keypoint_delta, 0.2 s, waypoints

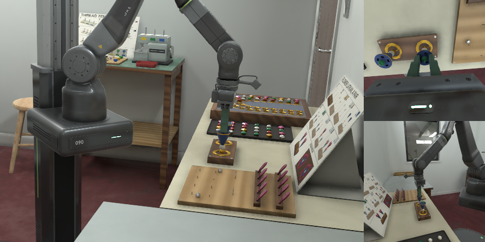R 155 442 1535, 0 100 0, -16 0 -99, 21. Base. Camera 538, 2 27 96, 100 -6 0

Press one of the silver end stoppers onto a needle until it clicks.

R500489499501500507499500493 B500500500
